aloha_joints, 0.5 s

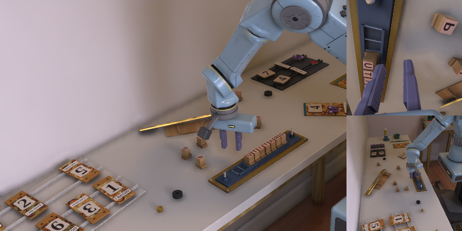R joints -51 43 -35 109 25 46 46, 497 215 65, 0 -1 -100, 90 44 0, 27. Torso joints 499. Camera -297 951 788, 70 -51 -50, -63 -77 -11
[-0.894, 0.747, -0.611, 1.907, 0.432, 0.805, 0.803, 0.38, 0.499]

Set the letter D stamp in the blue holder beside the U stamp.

[-0.668, 0.873, -0.311, 1.487, 0.053, 0.966, 0.080, 0.38, 0.499]
